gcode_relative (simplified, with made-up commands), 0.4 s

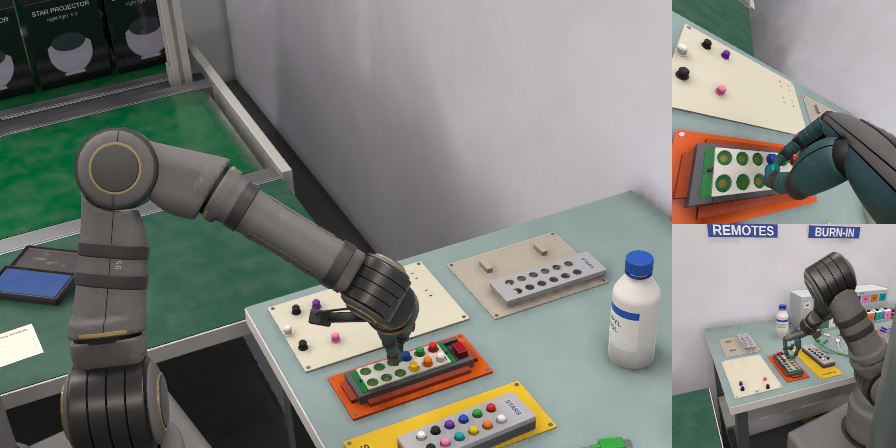R 431 -5 51, 2 2 -100, 77 64 2, 2, tips 13 28 104, 13 49 105, 5 37 60. Base. Camera -159 -921 965, 41 73 -55, 84 -53 -8

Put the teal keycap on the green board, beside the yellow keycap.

G91 G1 X-0.1 Y-0.7 Z-1.9 A0.0 B0.0 C0.0 S0.5
